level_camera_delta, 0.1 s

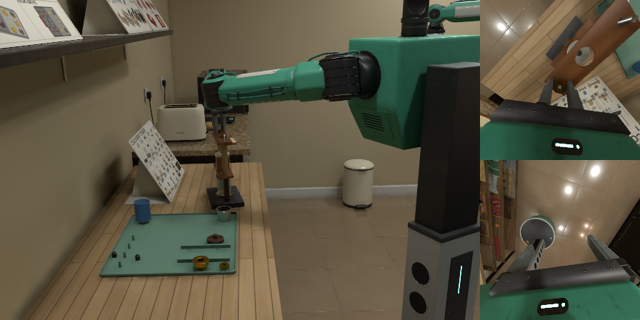R 755 206 1880, 0 100 0, 90 0 44, 110. L -97 424 1872, 1 100 -1, -76 0 -65, 27. Camera 1555, -1 29 96, 100 3 0

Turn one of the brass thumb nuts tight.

R499500500500500500500 L498499501501534501514
